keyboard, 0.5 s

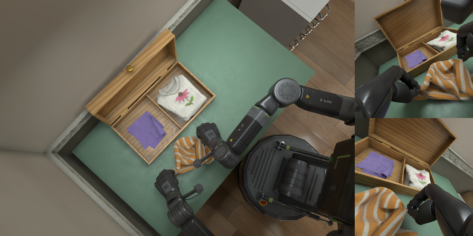R 102 1263 123, -8 100 2, -41 -5 91, 0, tips 15 37 123, 24 46 124, 6 45 124, -10 43 56, -22 42 51. L -19 1252 -38, 14 97 21, 68 5 -73, 0, tips 15 -41 124, 24 -49 125, 6 -47 124, -10 -43 56, -22 -42 51. Base. Camera 2115, 0 99 15, 100 0 0

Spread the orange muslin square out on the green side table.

R> d14 r55 s4 i1 q9 j1 L> d3 r49 s6 k3 q3 j4
